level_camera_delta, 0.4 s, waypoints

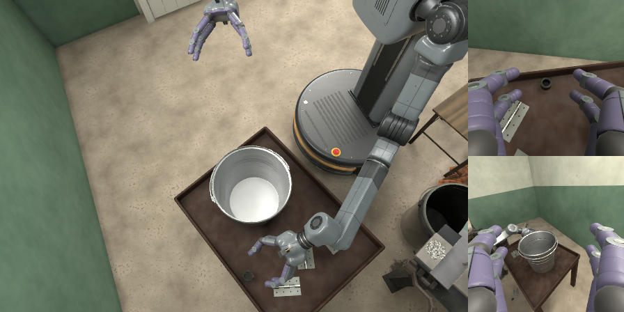R -124 826 694, -5 19 -98, -99 12 7, 151, tips 22 -87 176, 22 87 176, -22 87 176, -22 -87 176. L -14 1208 76, -72 58 -38, -47 -2 88, 94, tips 22 57 176, 22 -56 176, -22 -56 176, -22 56 176. Camera 1348, -9 92 37, 100 10 0

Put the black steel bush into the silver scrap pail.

R500500500500500500500 L452554484503490491499t500499500i500500500m500500500r500500500
